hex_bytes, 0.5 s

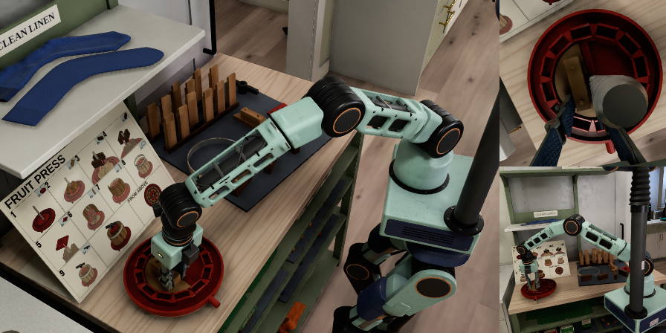R -176 1046 754, -15 98 13, 65 0 76, 30. Base. Camera 1108, 0 68 73, 100 0 0

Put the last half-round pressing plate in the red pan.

7FD81A6AE8117EE813C9D800800800
